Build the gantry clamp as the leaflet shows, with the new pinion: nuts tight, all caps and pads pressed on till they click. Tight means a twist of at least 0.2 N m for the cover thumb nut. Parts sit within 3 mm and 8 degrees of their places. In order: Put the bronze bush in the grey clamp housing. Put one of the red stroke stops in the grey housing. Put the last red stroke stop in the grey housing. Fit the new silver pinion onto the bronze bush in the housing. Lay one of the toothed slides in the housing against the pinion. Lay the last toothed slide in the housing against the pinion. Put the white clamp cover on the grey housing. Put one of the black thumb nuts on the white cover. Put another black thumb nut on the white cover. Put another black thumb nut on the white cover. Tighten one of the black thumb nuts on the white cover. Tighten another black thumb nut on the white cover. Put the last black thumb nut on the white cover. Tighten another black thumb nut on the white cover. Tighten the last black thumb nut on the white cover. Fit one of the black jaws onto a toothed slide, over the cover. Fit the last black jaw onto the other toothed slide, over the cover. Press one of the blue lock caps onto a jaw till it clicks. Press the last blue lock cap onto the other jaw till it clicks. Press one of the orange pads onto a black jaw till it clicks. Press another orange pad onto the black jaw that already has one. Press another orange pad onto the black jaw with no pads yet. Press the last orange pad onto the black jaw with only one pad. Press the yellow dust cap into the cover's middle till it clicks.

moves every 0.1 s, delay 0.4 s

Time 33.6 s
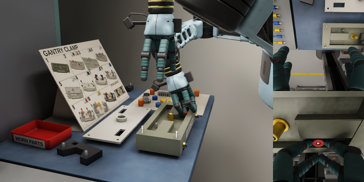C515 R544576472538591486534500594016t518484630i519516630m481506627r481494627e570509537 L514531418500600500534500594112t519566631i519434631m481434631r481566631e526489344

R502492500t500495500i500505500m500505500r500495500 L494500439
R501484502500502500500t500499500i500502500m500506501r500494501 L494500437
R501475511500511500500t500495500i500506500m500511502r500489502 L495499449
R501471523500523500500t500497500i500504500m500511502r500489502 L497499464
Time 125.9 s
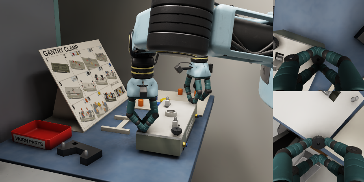C515 R555571491500600500479500598019t518483630i519517631m481505626r481495626e597510555 L504571431500600500401500512000t519500628i519494632m481498629r481504630e516502356

R493499494500572501500e490499496 L501500499500573500500r500462468
R492499495500572501500e491499496 L501500500500573500500m500531473
R491499498500572501500e494499498 L501500500500573500500m500531474
R491499499499572501500e495499497 L501500500500574500500
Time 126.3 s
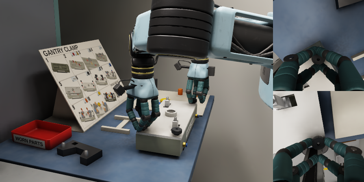C515 R554571488500600501560500580019t518483630i519517631m481505626r481495626e594509553 L504571431500600500446500584000t519501628i519493632m481499629r481505631e516503356

R491499502500571501500e497500499 L501500500501574500500
R491499504500571501500e499499500 L500500500501574500500
R492499506500571500500e500499500 L500500500500573500500r500460466
R493499507500571500500e501499500 L501500500500573500500r500459466
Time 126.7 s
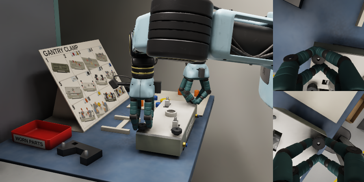C515 R552571487500600501600500507019t518483630i519518631m481505626r481495626e590509552 L504571431500600499530500596000t519500628i519492632m481501628r481507632e516504356

R495499508500571501500e504499502 L501500500500574500500
R497499509500570501500t501522490i500467481m500479486r500521486e506499503 L501500500500574500500
R499499508500560501500t500508497i500488495m500492496r500508496 L501500500500574500500t499479486
R500499507500546500500t500499500i500501500m500501500r500499500 L501500500500571500500m500530475r500459466
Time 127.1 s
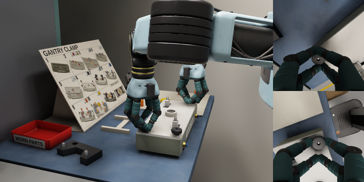C515 R549571488500600500570500429019t518483630i519518631m481505626r481495626e590509551 L504571431500600500593500538000t519500628i519492632m481501628r481508632e516505356

R500499504500529500500t499497500i500503500m500503500r500497500 L501500500500561499500t499487491i500532477m500521484r500467476
R501499502500512500500t500495500i500504500m500505500r500495500 L501500500500546499500t499502499i500511492m500502497r500488491
R503500499500493500500t500495500i500504500m500511502r500489502 L501499500500518500500t499513503i500494499m500486503r500504498
R506500496500476500500t500496500m500513503r500488503 L501499500500491500500t499514504i500492500m500485504r500506499
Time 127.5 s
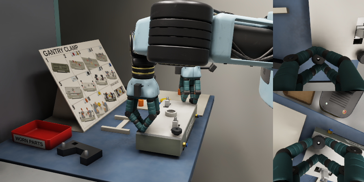C515 R547571491500600500497500400020t519482630i519519631m481505627r481495627e592509552 L504571431500600500588500453000t519500628i519492632m481501627r481508632e516506356

R508500495500457500500t500499500i500501500m500511503r500489503 L501499500500464500500t499513504i500491501m500486504r500505500e500496502
R509500495501443500500t500505501i500495500m500500503r500499503 L501500499500447500500t500508502i500493501m500489503
R509500498501434500500t500510501m500499502r500501502e503500502 L501500499500437500500t500502501i500497500m500496501
R509499500500431500500t500504500i500495500m500497501r500503501e505499502 L501499500500434500500
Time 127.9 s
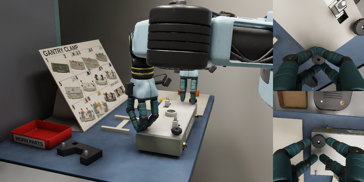C515 R547571492500600500475500403029t518477630i519523631m481511627r481489627e593509553 L504572431500600500548500412000t519503627i519494630m481498627r481510631e515507356

R506499501500430500500t500505500i500495500m500497500r500504500e504498501 L501499500500434500500t500499500m500501500
R504499501500430500500t500501500i500497500m500499500r500501500e503500501 L501499500500434500500
R502500500501430500500t500506498i500493497m500492497r500508497 L501500499500434501500
R501500500501430500500t500501500i500497500m500499500r500501500 L501500499500433501500
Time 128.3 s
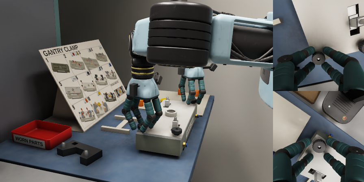C515 R550572490500600501535501406025t518480631i519521631m481518631r481482631e593509553 L504572431500600500586500449015t519516631i519485631m481484631r481514631e516506356

R501500499501430500500t500505498i500493497m500492497r500508497 L501499499500433500500
R501499499500430500500t500508497i500488495m500487495r500512495e499499500 L501499500500433500500e500497503
R501499499500430500500t500499501i500501501m500502501r500498501 L501499500500433500500
R501499500500431500500m500506503r500494503 L501500500500434500500
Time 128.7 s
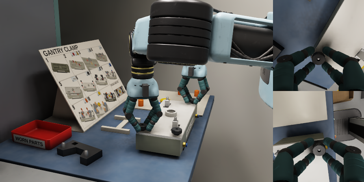C515 R551571491499600500588500453017t518484631i519517631m481516631r481484631e594509554 L504571431500600500599500515014t519515631i519485631m481485631r481515631e516505356

R501499501500431500500t500494502i500508504m500509503r500491503 L501500500500434500500
R501500501500430500500i500504502r500495502e500499500 L501500500500433500500e500496503
R501500500500430500500m500502500r500499500 L501499500500433500500
R501500499501430500500t500505500i500495500m500495500r500505500 L501499499500434501500t500494500i500505500m500505500r500495500
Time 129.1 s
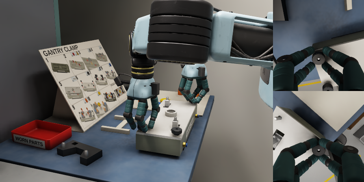C515 R551571490500600500590500544001t518491629i519508628m481507628r481492628e594509553 L504571431500600500549500587014t519515631i519485631m481485631r481515631e516504356

R501499499501430500500t500504500 L501499499500434501500
R501499499500432500500t500505500i500494500m500495500r500505500 L501500499500435500500t500494500m500505500r500495500e500496503
R501500500500442500500t500505500i500494500m500494500r500505500 L501500500500444500500t500494500i500505500m500505500r500495500
R501500500500455500500i500495500m500494500r500505500 L501499500500457500500t500495500i500505500m500505500r500495500
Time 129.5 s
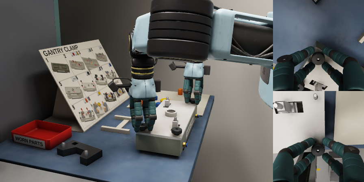C515 R551571491500600500527500596014t518485631i519515631m481516631r481485631e594509554 L504572431500600500472500596014t519515631i519485631m481485631r481515631e516503356

R501500500500472500500t500505500i500495500m500494500r500500499 L501499500500474500500m500501500r500495500
Rt500505498i500492496m500492496r500509496 Lt500498499i500501500m500501500r500498500
Rt500513492i500477486m500479486r500524486 Lt500488494i500515492m500517492r500484492
Rt500518488i500470479m500473480r500531480 L501499500500499500500t500478487i500529481m500531480r500471480
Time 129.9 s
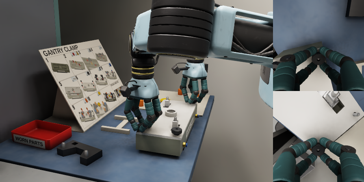C515 R551571491500600500450499587002t518491631i519509631m481510631r481490631e594510554 L504572431500600500414500550002t519508632i519490631m481490631r481509631e516502356

R501499500t500519489i500470480m500472481r500530481 Lt500471480i500538469m500539468r500462468
Rm500473482 Lt500473481m500538469r500463469
R501498499500506500500e499496499 L502499499500506500500
R502498499500517500500 L502498499500516500500i500537471r500464470
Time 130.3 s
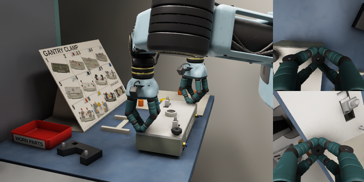C515 R551572491500600500431500572000t519494630i519506631m481505630r481493630e594510554 L504572431500600500404500529000t519506631i519492631m481492631r481506631e516502356

R502497499500533500500 L502498499500532500500m500535471
R502498499500550500500 L501498499500548500500e499500502
R501498499500562500500t499519489i500469479m500471480r500530480 L501498499500559500500
R501498499500568500500t499522487i500466475m500468476r500533476 L501498499500564500500r500466471
